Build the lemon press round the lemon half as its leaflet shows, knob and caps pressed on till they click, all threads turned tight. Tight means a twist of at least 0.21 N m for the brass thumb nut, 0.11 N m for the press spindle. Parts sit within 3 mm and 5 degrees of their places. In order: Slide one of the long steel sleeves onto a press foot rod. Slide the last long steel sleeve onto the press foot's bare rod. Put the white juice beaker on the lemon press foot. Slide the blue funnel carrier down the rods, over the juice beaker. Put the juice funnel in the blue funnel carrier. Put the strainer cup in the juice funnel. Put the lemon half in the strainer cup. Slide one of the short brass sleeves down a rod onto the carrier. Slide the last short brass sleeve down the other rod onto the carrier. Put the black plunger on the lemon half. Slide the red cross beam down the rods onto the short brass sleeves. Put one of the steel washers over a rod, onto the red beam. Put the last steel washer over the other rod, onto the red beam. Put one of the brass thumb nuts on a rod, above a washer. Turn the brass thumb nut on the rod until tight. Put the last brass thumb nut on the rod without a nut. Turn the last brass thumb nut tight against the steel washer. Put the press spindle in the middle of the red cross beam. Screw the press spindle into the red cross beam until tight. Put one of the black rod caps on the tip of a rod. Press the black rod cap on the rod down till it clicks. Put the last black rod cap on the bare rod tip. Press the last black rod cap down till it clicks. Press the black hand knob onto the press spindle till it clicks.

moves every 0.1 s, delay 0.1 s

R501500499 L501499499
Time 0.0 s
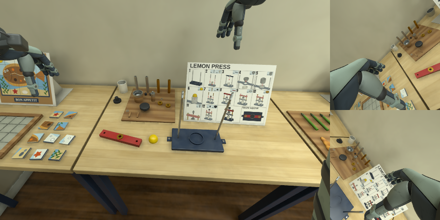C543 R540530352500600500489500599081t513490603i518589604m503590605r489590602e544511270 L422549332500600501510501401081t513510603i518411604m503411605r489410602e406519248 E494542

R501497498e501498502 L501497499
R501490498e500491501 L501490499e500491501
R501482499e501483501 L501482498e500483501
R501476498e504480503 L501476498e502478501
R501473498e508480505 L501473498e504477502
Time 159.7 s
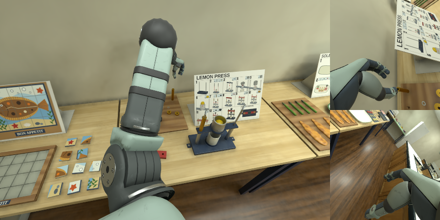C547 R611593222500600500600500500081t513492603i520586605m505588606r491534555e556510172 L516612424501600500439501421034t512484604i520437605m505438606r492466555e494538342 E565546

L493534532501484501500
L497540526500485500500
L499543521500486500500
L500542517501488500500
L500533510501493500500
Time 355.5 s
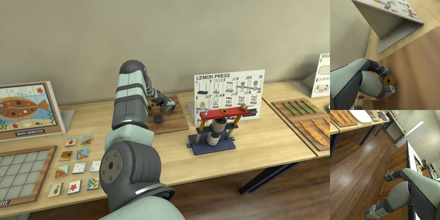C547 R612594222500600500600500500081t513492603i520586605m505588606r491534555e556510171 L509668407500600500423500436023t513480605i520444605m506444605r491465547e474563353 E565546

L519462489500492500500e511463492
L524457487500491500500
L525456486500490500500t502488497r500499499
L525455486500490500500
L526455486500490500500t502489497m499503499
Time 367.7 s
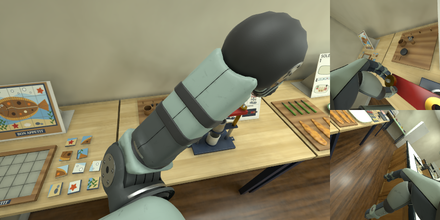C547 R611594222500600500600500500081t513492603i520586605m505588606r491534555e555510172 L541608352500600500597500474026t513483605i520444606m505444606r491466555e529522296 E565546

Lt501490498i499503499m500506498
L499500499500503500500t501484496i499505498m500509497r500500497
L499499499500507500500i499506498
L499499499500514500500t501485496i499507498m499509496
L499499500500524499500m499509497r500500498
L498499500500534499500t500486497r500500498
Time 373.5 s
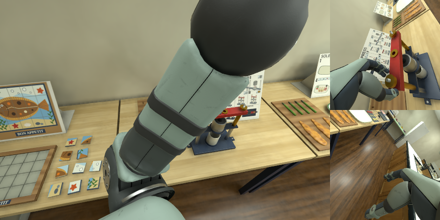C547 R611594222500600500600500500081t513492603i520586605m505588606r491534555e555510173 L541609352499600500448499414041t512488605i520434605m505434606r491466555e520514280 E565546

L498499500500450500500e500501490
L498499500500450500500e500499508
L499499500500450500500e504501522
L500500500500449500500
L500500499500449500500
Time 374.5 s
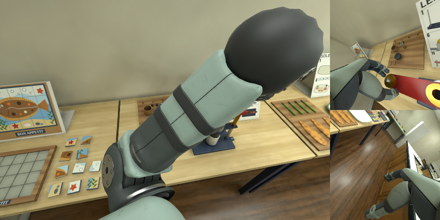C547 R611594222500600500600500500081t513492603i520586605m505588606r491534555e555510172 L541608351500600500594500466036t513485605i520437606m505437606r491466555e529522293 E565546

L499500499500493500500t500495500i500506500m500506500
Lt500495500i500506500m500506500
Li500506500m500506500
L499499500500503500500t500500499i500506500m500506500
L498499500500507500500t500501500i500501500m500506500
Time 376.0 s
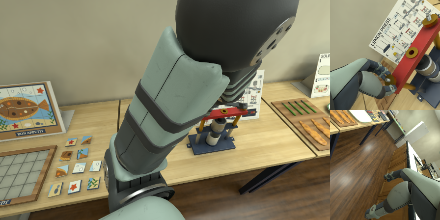C547 R611594222500600500600500500081t513492603i520586605m505588606r491534555e556510173 L541609352500600500479500402021t513479604i520444605m504446605r491466550e506508292 E565546

L500500500500553500500t501481494i498512497r500499498e480499525
L501499500500553500500e492504527
L501499499500553500500e504510531
L501499499501554499500r500499499e514516534
L501499499500555500500e509518538
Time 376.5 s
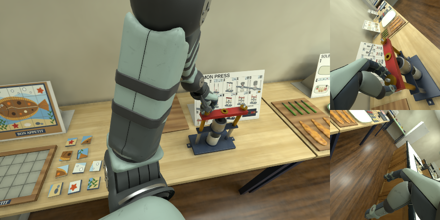C547 R612594222500600500600500500081t513492603i520586605m505588606r491534555e556510172 L543609352501600500403501476021t513479604i520445606m505446605r491465548e503511307 E565546

L500499498500554500500
L499499498500554500500
L499499498500554501500
L499499498500554501500
L499499497500554500500
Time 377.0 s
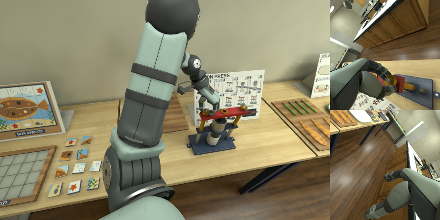C547 R611594222500600500600500500081t513492603i520586605m505588606r491534555e556510172 L543608351501600500423500563021t513479604i520445606m505446605r491464548e503523326 E565546

L499499498500549500500e503525525
L499499498500541501500
L498499498500530501500e501516513
L499499499501519500500
L499498499501510500500
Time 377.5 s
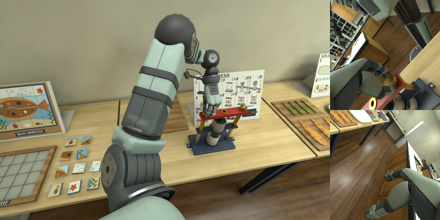C547 R611594222500600500600500500081t513492603i520586605m505588606r491534555e555510172 L542608351501600500492500600021t513478604i520444606m505446605r491464548e504532335 E565546

hold
L499499499
hold
Lt500481494i499512496r500499499
Lt500490498i499506499m500504499
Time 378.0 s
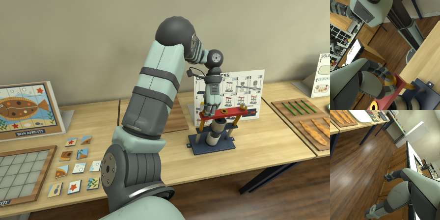C547 R611594222500600500600500500081t513492603i520586605m505588606r491534555e555510172 L542608351500600500495500600021t512478604i520444606m505446605r491464547e504532335 E565546

L499499499500499500500t501500500i499500500m500501500r500501500
Lt501501500i499499500m500499500r500501501
L499499498500498500500i500499500
L499499498500493500500t500501500m500499500
L499499499500486500500i500499500
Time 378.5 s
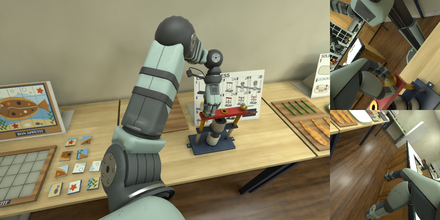C547 R611594222500600500600500500081t513492603i520586605m505588606r491534555e555510172 L542608351500600500486500599025t512481604i520442606m505444606r491465548e504532335 E565546

L499499499500477500500t500505500i500495500m500495500e490489494
L499499498500466500500t500507500i500490499m500491499r500501503
L499499498501458500500t500507500m500491499r500502505
L500499499501454500500t500504500i500495499r500502505
L500499499500452499500i500499500r500501505
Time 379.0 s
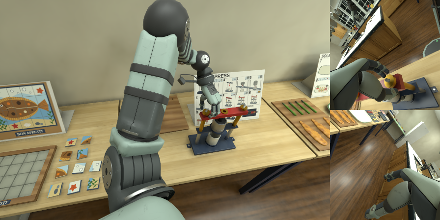C547 R611594222500600500600500500081t513492603i520586605m505588606r491534555e555510172 L543609351500600500423500564042t512488604i520433605m505434605r491467553e498522327 E565546

L500499499500450499500r500500503
L499499500501451500500i500501500e504480467
L499498500501451500500e523484461
L500498499501451500500r500500501e530488457
L500499499500451500500
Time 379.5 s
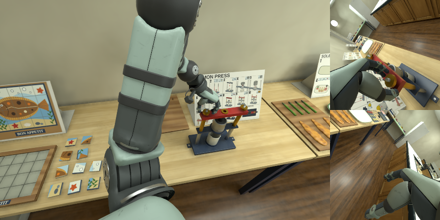C547 R611594222500600500600500500081t513492603i520586605m505588606r491534555e556510172 L542609352499600500403499474042t512488604i520434605m505434605r491467555e504511308 E565546

L500499499500451499500
L499499499500451499500
L498499499500451500500
L499500499500450500500e526510453
L499500499500450500500e509505472
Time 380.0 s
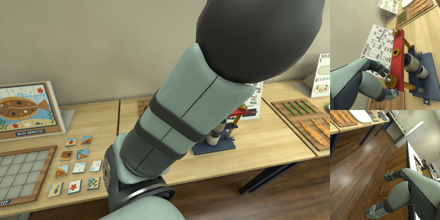C547 R611594222500600500600500500081t513492603i520586605m505588606r491534555e555510173 L541609352500600500465500406042t512488604i520434605m505434605r491467556e519513281 E565546

L499499500500450500500e501501491
L498500500500450500500e500500510
L498500500500450499500e504502522
L499500500500450500500e511508525
L500500499500450500500
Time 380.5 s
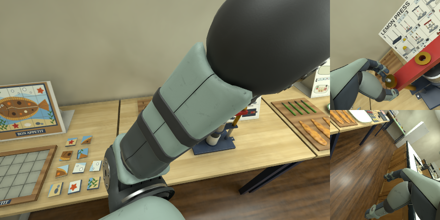C547 R611594222501600500600500500081t513492603i520586605m505588606r491534555e556510172 L541608352500600500549500413042t512488604i520434605m505434605r491467556e521515286 E565546

L500500499500453500500
L500499499500459500500
L499499499500468500500t500496500i500503500m501503500
L498500499500478500500t500495500i500505500m501504500
L497500499499486500500t500495500
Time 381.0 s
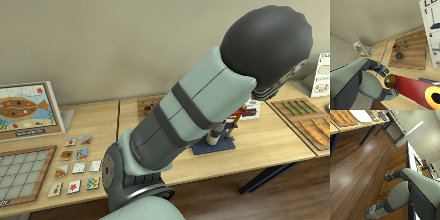C547 R611594222500600500600500500081t513492603i520586605m505588606r491534555e555510172 L541608352500600501594500465037t512486604i520436605m505436605r491467556e528521295 E565546

L498499499499493500500t500495500i500505500m500504500
L499499500500498500500t500496500i500505500m500504500
Lt500496500i500505500m500504500
L499500499500503500500t500501500i500505500m500504501
L499500499500506500500t500501500i500505500m500504501
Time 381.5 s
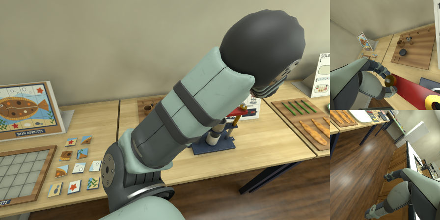C547 R611594222500600500600500500081t513492603i520586605m505588606r491534555e555510172 L541608352500600500595500469027t512482605i520443605m506441605r491467556e528522296 E565546

L498499500500514500500i500501500m500504500
L499500500500525499500m500506500
L499500499500536499500i500499500m500506500
L499499499500546500500t500495499i500503499m500502499
L500499500500552500500t501487497i499507498m499504497r500499498
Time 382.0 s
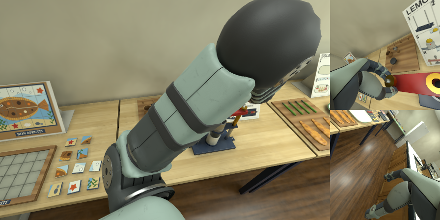C547 R611594222500600500600500500081t513492603i520586605m505588606r491534555e555510172 L541608352500600500556500417024t513482604i520444605m505447606r491467556e523516288 E565546

L501499501500553499500t501482495i499510497m499506496r500500497
L501500501500553499500t502481495i498512497m499508496
L501499501501553499500r500500498
L501499500501552499500m500508497r500500498
L501499500500553500500i499512496r500500498e465492529
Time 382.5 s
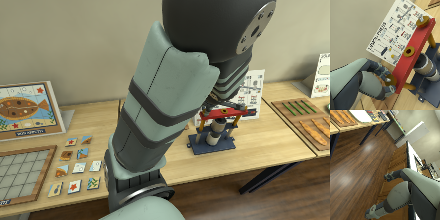C547 R611594222500600500600500500081t513492603i520586605m505588606r491534555e556510172 L541609352500600500469500405021t512479604i520444606m504447604r491466552e505507293 E565546

L501499499500553500500t503484496m501507498r500500498e479498525
L501499498501553500500t502486497i499510497m501506498r500500498e492504526
L502499498501554500500t501488497i499509497m500504498r500500498e503510529
L501498497500554500500r500499498e510515533
L500498497500554500500t502486497m500505498r500499498
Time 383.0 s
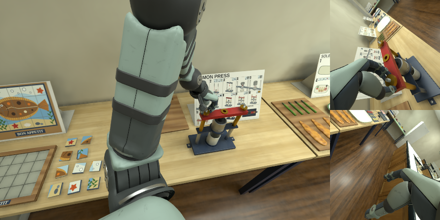C547 R611594222500600500600500500081t513492603i520586605m505588606r491534555e555510172 L542609352499600500401499487021t512480604i521445605m505447605r491466549e501511307 E565546

L500499497500554499500t502487497i498509498m500505498e496519540
L499498497500554499500t503485496r500499499
L499498496500553500500t503483495i498511497m500506497r500499499
L499499496500553500500t502486497i498511497m500506498
L499499496500553500500t502484496i498512496m500507497r500499499
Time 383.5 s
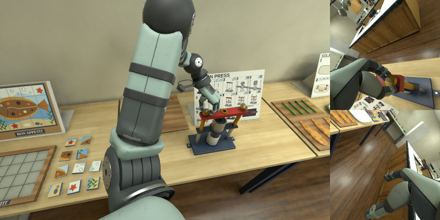C547 R611594222500600500600500500081t513492603i520586605m505588606r491534555e555510172 L543608351501600500430500572021t512479604i520444606m505447605r491464547e501522326 E565546

L498499497500548500500t502486497i498511497m500506498
L497499497500540501500t502488497i499510497m500505498e505521519
L497499498500530501500t502487497
L497499498500519500500t502485496i499511497m500506498
L497499499500510500500t502483495i498512496m500507497
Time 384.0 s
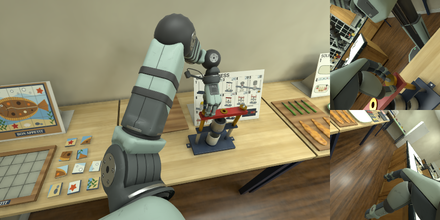C547 R611594222500600500600500500081t513492603i520586605m505588606r491534555e555510172 L542608351501600500491500600021t512479604i520444606m505447605r491464547e504532335 E565546

L498499499t503482495i498513496m500508497
L498499499500500501500
hold
hold
Lt501491498i499507498m500504498
L497499499500498500500t499500500i499500500m499500500
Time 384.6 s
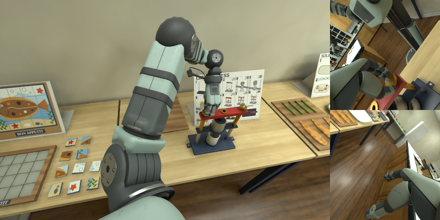C547 R611594222500600500600500500081t513492603i520586605m505588606r491534555e555510172 L542608351501600500495500600021t512479604i520444606m505447605r491464547e504533336 E565546

L497499499500497500500t500501500i500499500m500499500
L498499499500495501500
L498499499500489501500t501501500i500499500m501499500e494495498
L498499499500481500500t501501500
L499499499500471500500t500505500i500495500m500496500
